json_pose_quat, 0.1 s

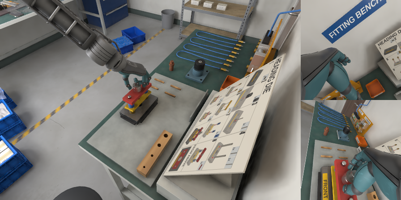R 208 -392 158, 0 -1 -100, 59 81 -1, 43, tips 15 18 124, 24 76 125, 7 76 125, -10 40 66. L 456 -57 497, 0 0 -100, -100 0 0, 96, tips 15 12 123, 21 -106 124, 4 -106 125, -13 -107 122. Camera 571 -803 658, -39 55 -74, 83 56 -3
{"right": {"position": [0.208, -0.392, 0.158], "rotation": [0.000, 0.311, 0.950, -0.004], "gripper": 0.043, "thumb": [0.015, 0.018, 0.124], "index": [0.024, 0.076, 0.125], "middle": [0.007, 0.076, 0.125], "ring": [-0.010, 0.040, 0.066]}, "left": {"position": [0.456, -0.057, 0.497], "rotation": [0.000, 0.708, -0.707, 0.000], "gripper": 0.096, "thumb": [0.015, 0.012, 0.123], "index": [0.021, -0.106, 0.124], "middle": [0.004, -0.106, 0.125], "ring": [-0.013, -0.107, 0.122]}}

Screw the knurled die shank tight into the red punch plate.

{"right": {"position": [0.210, -0.393, 0.158], "rotation": [-0.001, 0.099, 0.995, -0.005], "middle": [0.006, 0.076, 0.125]}}
